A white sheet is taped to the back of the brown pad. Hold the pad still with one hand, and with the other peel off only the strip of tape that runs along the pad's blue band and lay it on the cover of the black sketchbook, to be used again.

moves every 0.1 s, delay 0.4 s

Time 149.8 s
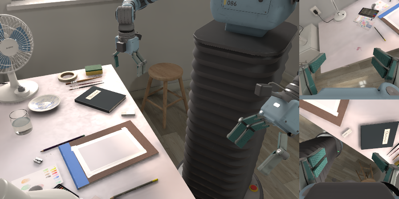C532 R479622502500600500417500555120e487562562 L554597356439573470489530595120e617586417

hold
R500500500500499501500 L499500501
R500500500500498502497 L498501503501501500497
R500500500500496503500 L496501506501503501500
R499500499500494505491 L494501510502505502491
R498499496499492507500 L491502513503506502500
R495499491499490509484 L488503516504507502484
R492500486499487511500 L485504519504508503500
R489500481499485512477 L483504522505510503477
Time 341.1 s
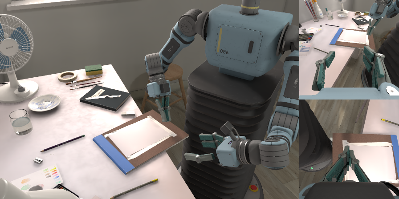C532 R518656467523582448421484441000e510639547 L539638404432547556564500577080e609631420

R506514504500499496500
R502516501
R500515500
R500512499
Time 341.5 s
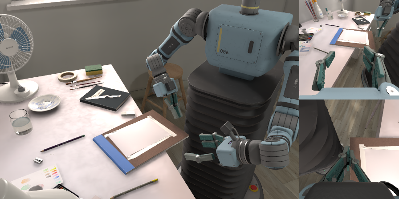C532 R529658473539578451423498436000e509635557 L539638404432547556564500577080e609631420

R499508500
R500504500
hold
hold
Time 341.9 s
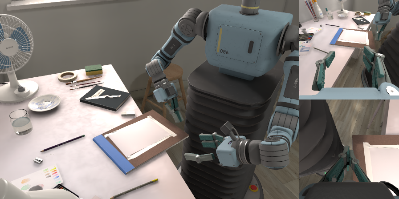C532 R530664473542576451423500436000e514636559 L539639404432547556563500577080e609631420

hold
R498500500
R496500499
R495499497
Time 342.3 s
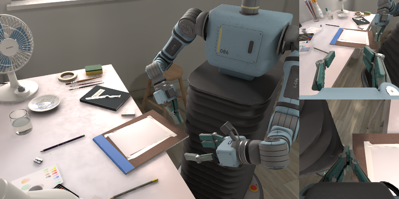C532 R530665473542576451423500436000e516637559 L539639404432547556563500577080e609631420

R495499496
R494499495
R492500494
R490500492500501501500
R488500491500502501500
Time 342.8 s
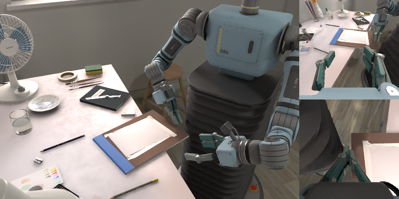C532 R528665473542576451423500436000e515637558 L539639404432547556563500577080e609631420

R486500489500503500500
R485500488
R484500487500502500500
R484500487500502501500
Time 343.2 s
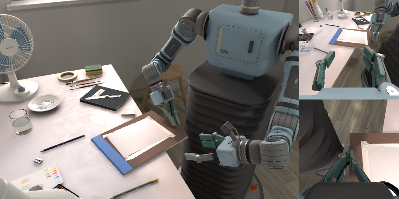C532 R526665471542577451423501436000e514638555 L539638404432547556563500577080e609631420

R485500487499502501500
R487500489499502501500
R488500490500502501500
R489499492500502501500
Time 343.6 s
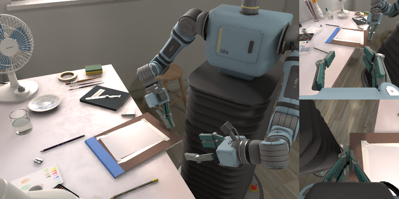C532 R520665466541577450422501438000e511639550 L539638404432547556563500577080e609631420

R492499494
R495500496500501500500
hold
hold
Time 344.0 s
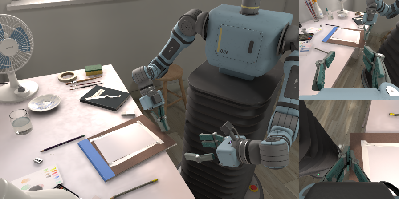C532 R514665461539577449420501440000e510640545 L539638404432547556563500577080e609631420

hold
R498500498
R496500497
R493500494500501500500
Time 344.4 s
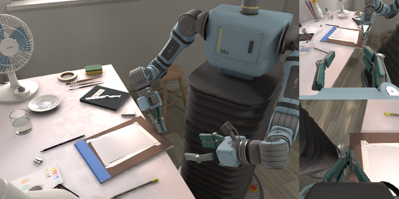C532 R512665459538577449419501441000e509641542 L539638404432547556563500577080e609631420

R490500493500502500500
R488500490
R486500490500502501500
R486500489499502501500
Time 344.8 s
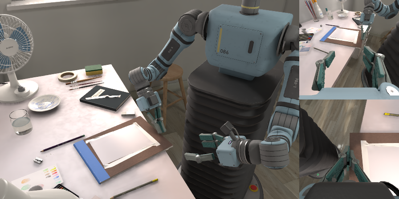C532 R511665459538577449419501441000e509641542 L539638404432547556563500577080e609631420

R486500490499502500500
R487500490500502500500
R488500491
R491500493500502501500
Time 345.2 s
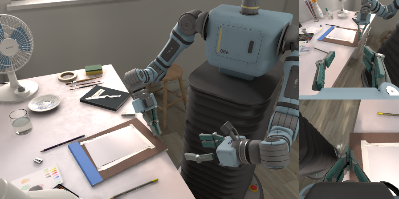C532 R506665455537577448418501443000e508641537 L539639404432547556563500577080e609631420

R494500496
R497500498
hold
hold
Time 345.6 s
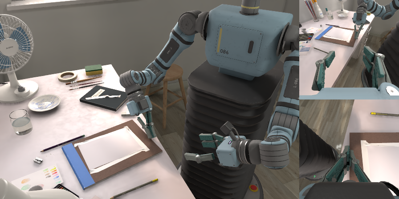C532 R502665451536577447417501444000e506641533 L539639404432547556563500577080e609631420

hold
R501496500
R502492501
R502486502
R501482503499500501511
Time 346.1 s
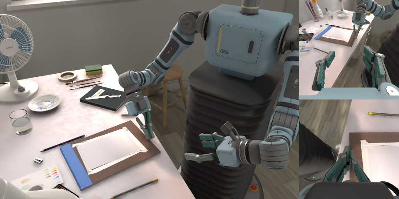C532 R501665450535577446416501446000e506641532 L539638404432547556563500577080e609631420

R497478502497501502500
R492476502495502503525
R486475501493503504500
R482474501491504505526
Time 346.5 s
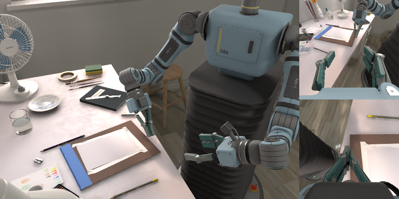C532 R501661451535577446416500446000e504640532 L539639404432547556564500577080e609631420

R478473500489505506500
R476471500488505506529
R476471500488505506500
R476471501488505507522
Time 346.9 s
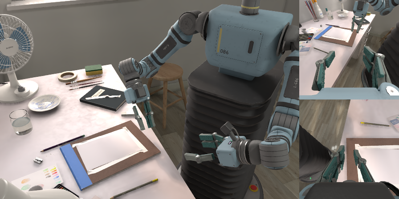C532 R497651451529574440414492449028e498635537 L539639404432547556564500577080e609631420

R479475501490505506500
R481477500491504505510
R487483499493503504500
R491488499495502503500
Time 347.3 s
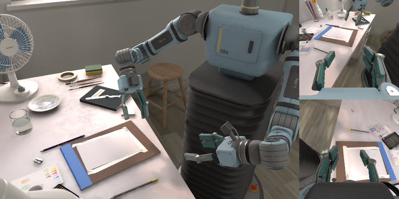C532 R487640451518566427413477457065e490622548 L539639404432547556564500577080e609631420

R496494500
hold
R500500500499500500500
hold
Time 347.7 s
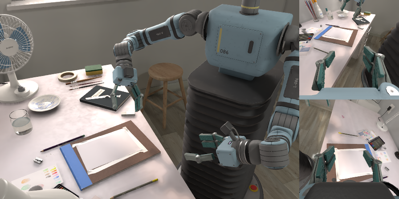C532 R481631451510559420412467465080e485609556 L539639404432547556563500577080e609631420

R500500500
hold
hold
hold
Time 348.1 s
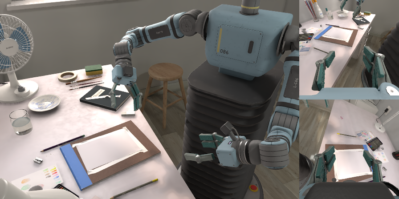C532 R480630451510557419412466466080e484606557 L539639404432547556563500577080e609631420

hold
hold
hold
hold
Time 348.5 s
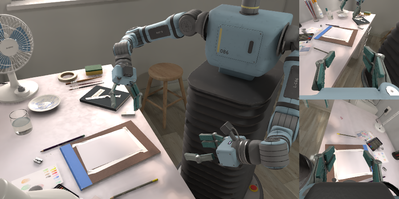C532 R480630451510557419412466466080e484606557 L539639404432547556563500577080e609631420

hold
hold
hold
hold
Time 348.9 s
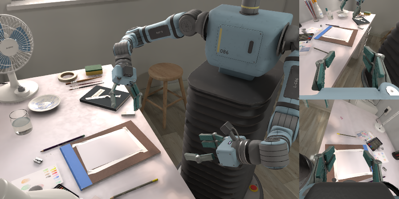C532 R480630451510557419412466466080e484606557 L539639404432547556563500577080e609631420

done
